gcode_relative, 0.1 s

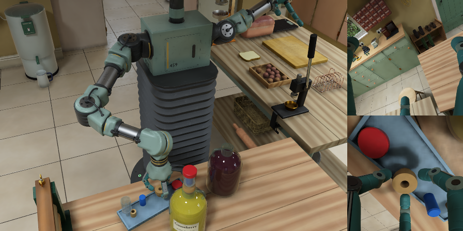R 525 -253 42, 0 0 -100, 52 -85 0, 48, tips 0 -32 147, 27 16 147, -28 16 147. L 346 346 588, 97 0 -23, -1 -100 -4, 142, tips 0 82 147, 71 -41 147, -71 -41 147. Base. Camera 1276 -485 1027, -73 28 -63, 35 94 0

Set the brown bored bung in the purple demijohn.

T1 G91 G1 X0.0 Y0.0 Z0.0 A0.0 B0.0 C0.0 S37.3
T1 M100 (index) -1.0 -1.0 0.2
T1 M100 (middle) 1.1 -1.0 0.2
